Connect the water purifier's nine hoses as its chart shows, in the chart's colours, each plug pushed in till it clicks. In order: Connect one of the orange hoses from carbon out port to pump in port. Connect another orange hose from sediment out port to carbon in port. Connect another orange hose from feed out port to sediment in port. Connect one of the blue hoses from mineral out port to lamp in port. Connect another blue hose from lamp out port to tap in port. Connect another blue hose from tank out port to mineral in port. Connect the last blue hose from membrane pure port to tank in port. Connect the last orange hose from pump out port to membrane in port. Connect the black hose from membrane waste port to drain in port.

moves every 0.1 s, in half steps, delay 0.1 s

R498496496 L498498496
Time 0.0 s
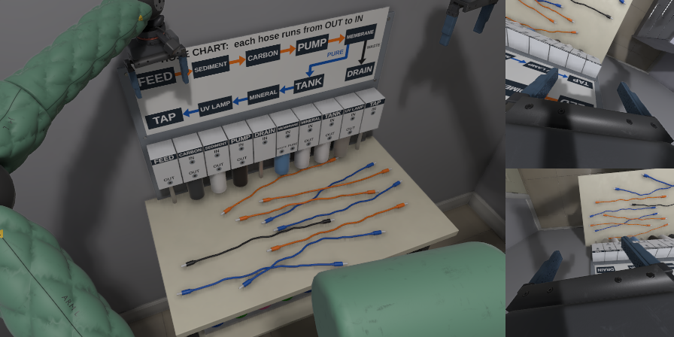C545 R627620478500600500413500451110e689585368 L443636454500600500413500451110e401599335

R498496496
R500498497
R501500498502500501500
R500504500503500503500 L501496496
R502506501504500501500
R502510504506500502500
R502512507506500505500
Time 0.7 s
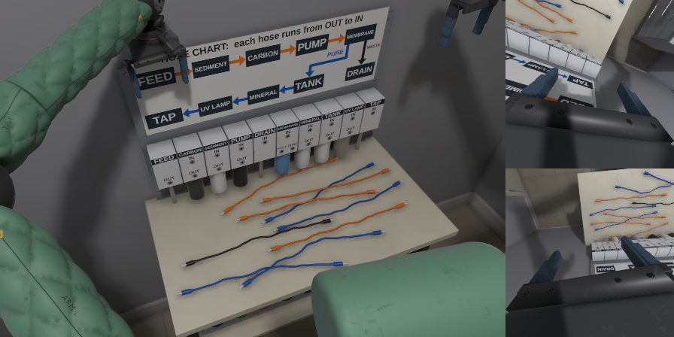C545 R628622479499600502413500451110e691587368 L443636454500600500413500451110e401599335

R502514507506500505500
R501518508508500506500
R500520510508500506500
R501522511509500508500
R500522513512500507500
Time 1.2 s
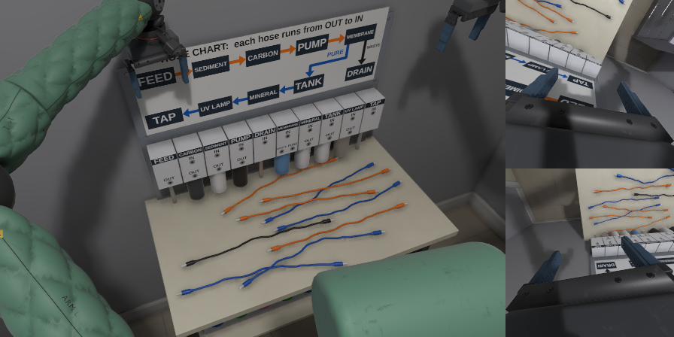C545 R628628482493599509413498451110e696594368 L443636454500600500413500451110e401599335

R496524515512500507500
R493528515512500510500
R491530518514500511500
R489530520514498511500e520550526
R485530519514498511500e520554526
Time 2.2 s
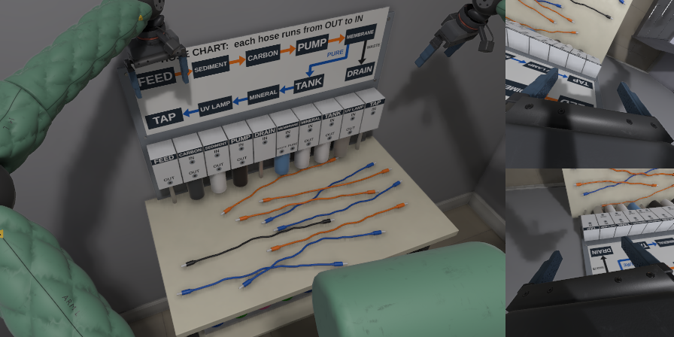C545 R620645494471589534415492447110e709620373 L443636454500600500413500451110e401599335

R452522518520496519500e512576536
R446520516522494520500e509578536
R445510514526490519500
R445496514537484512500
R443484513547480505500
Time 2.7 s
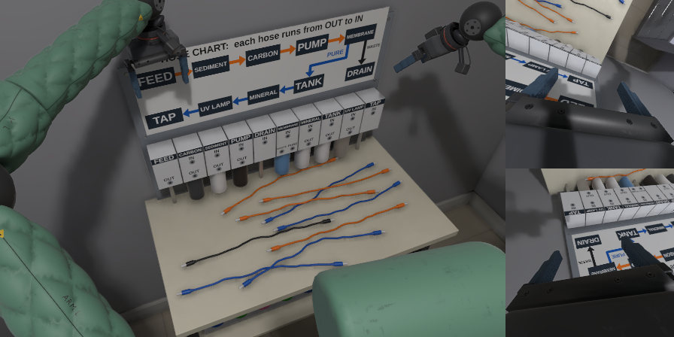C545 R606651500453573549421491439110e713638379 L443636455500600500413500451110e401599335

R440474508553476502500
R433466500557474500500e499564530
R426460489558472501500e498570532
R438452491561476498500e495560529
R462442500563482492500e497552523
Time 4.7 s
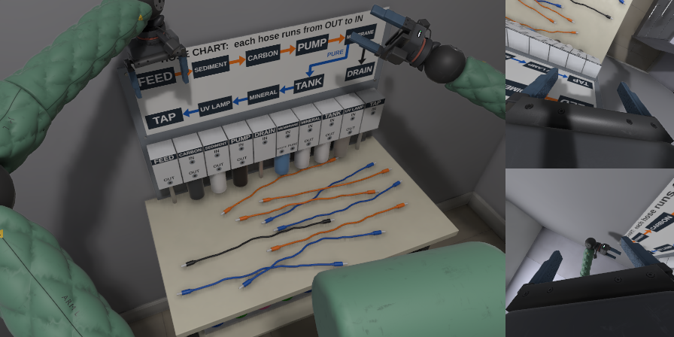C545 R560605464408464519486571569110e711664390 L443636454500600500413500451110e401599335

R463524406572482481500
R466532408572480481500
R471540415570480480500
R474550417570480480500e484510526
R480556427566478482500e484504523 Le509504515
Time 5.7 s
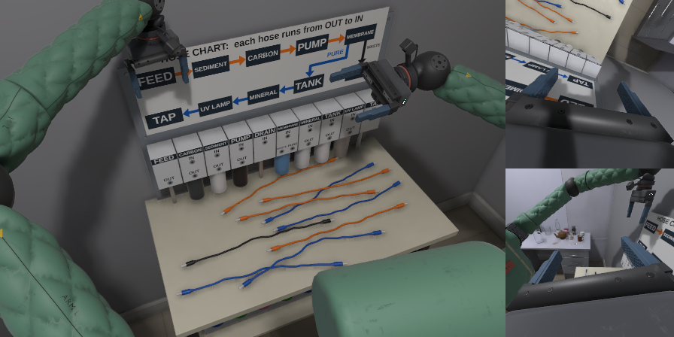C545 R548632424409517462458463583110e706666398 L443636454500600500413500451110e401598335

R510570472560474477500e482494522
R514566483554476477500e485492519
R518562491550478476500e485492519
R521558496549478478500e486494517
R522552502547476477500e485490519
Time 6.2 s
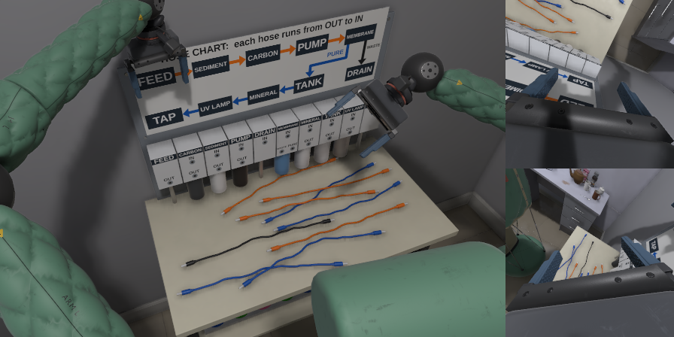C545 R551651420426555462433440544110e703664401 L443636454500600500413500451110e401598335

R523548506543478476500e485488519
R525540510540480476500e487488516
R528536513537482476500e490490512
R530530517535482476500e489492514
R529526518532482477500e490488512
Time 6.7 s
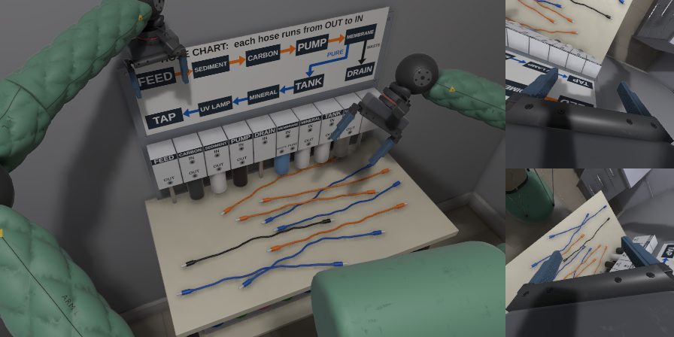C545 R559664423447581476416447506110e701661404 L443636454500600500413500451110e401598335

R528520520532484477500
R528514520529486477500
R528512520526488477500
R528508520524488480500e495490506
R526504519522490482500e493486505
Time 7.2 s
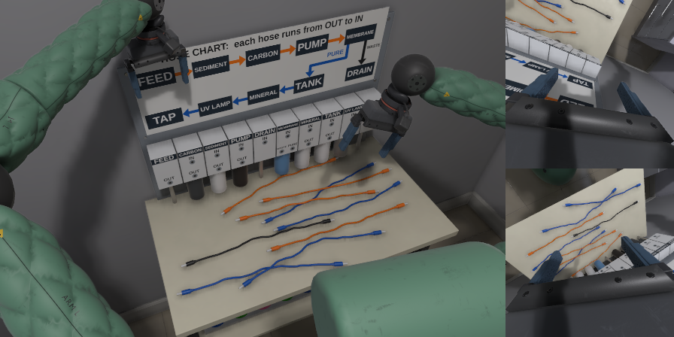C545 R567670430468595494407467482110e700658405 L443636454500600500413500451110e401598335

R526500516521492481500e491486508
R523500513518492481500
R520498514515492484500
R517498514514494486500
R517496511513496487500
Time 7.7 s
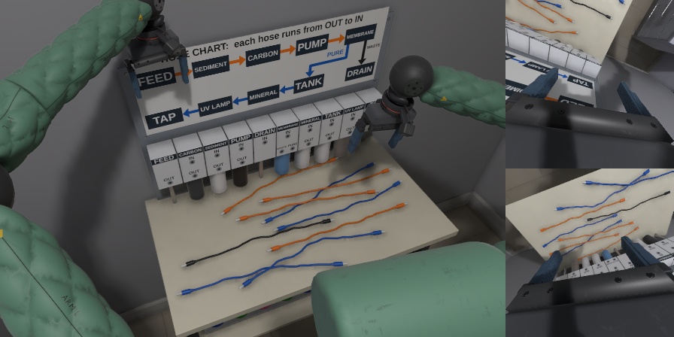C545 R573670435483598509406487470110e699656406 L443636454500600500413500451110e401598335

R515494507509496489500
R513494506508496491500e495490503
R509494505506496492500
R506494502507498495500
R504496501505500497500
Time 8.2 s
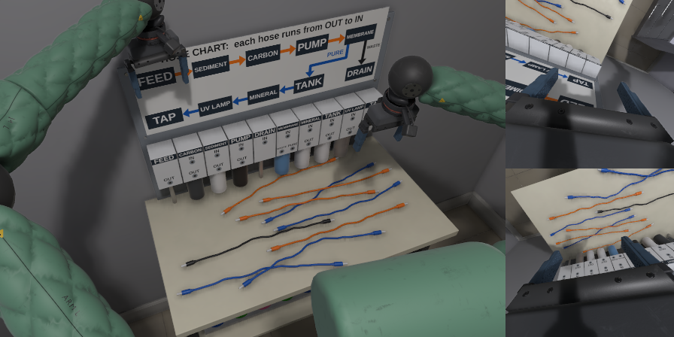C545 R577670438492598516406498466110e698655406 L443636454500600500413500451110e401598335

R503496500503500497500
hold
hold
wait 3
R498494493
hold
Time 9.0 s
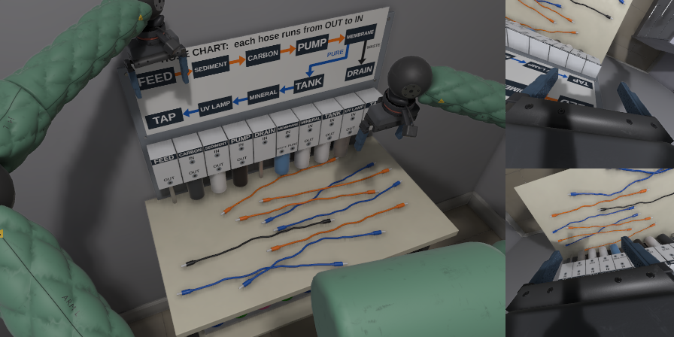C545 R577670438493598518406500466110e698655406 L443636454500600500413500451110e401598335

R499494494
hold
hold
hold
B500500495
B500500481
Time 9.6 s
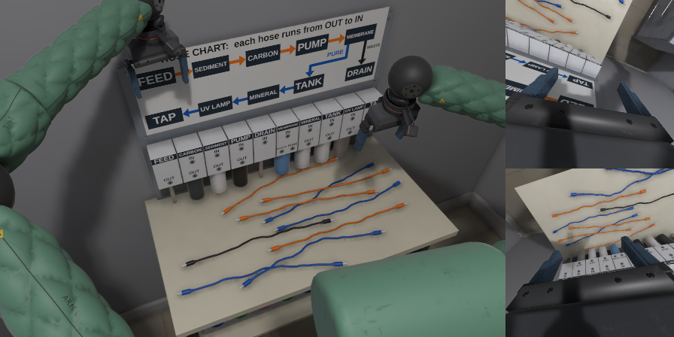C545 R578669438493598518406500466110e699655405 L443636455500600500413500451110e402598336

B500500464
B500500451
B500500446
B500500448
B500500456
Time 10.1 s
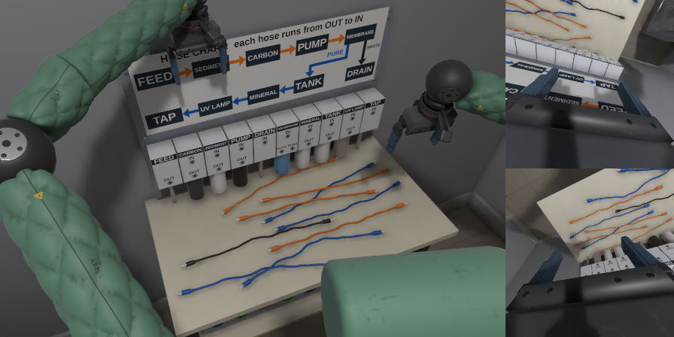C545 R604670432496598518402500482110e720655377 L474636470500600500406500466110e415598361

B500500474
hold
hold
hold
hold
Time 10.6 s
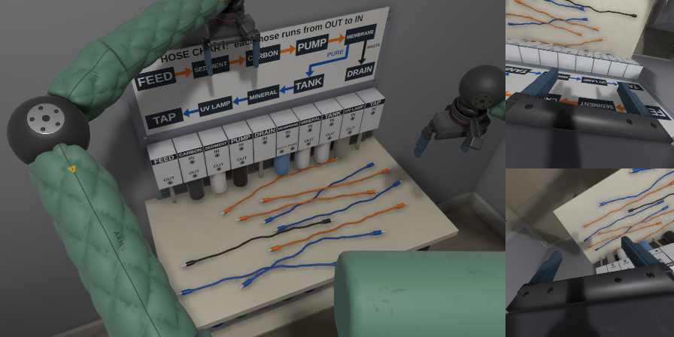C545 R613669428498598519401500488110e724654370 L485636474500600500404500472110e418599367

hold
hold
hold
hold
hold
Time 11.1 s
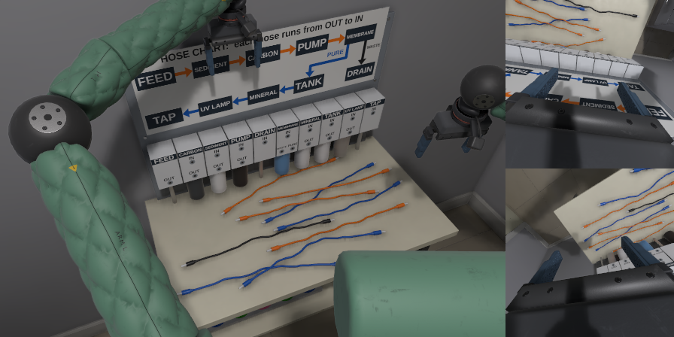C545 R614669428497598519401500488110e724655370 L487636474500600500404500472110e418598367

hold
R495504503502502501460 L499508494503494500460
R488512508503506500460 L499520492504488501460
R480520515506510499460 L498536490506480499460
R475526521506512499460 L497548487508474499460
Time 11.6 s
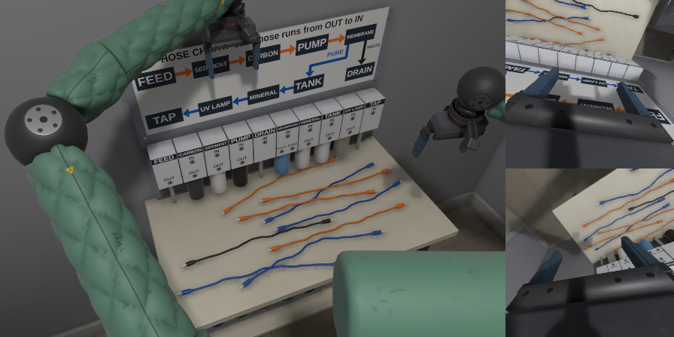C545 R612672429498598520400500491095e723654372 L486639473499600502406500466086e416599366

R470532527507512501476 L496560486510470500471e487510497
R468536530509514502500 L495568483509468502500
R466540532508516499500 L498574480510466503500
R468540533508516499500 L497574482510464503500
R466540532507516501500 L495570483510464503500e496508505
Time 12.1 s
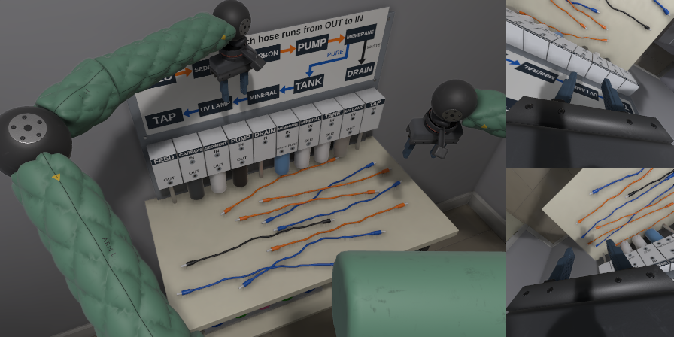C545 R604682438502596527400500505061e718653380 L486658470496599510420503440046e410601363

R465540534507516501500 L495574483509464502500e502506507
R465540534507516498500 L495572481507466503500
R466540532507516498500e464490548 L495570481506466505500
R466538532506516499500 L495570481506464505500
R466540532507516501500 L495574481506464505500
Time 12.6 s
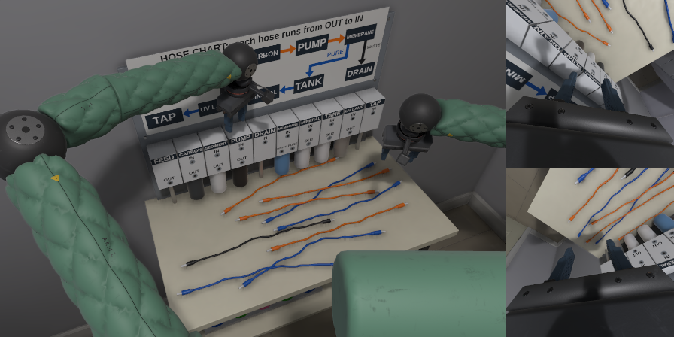C545 R595694448507595532402501520061e709650392 L485679466488598515445506417046e410601363

R464542532507516498500 L495574478506464505500e518510525
R466540532507518498500 L495572478506464505500e523508526
R465540534506518499500 L496574476506464505500e524514530
R466540532506516499500 L497576475505464507500e526520534
R466540532507516498500 L495574478505464507500e529520537
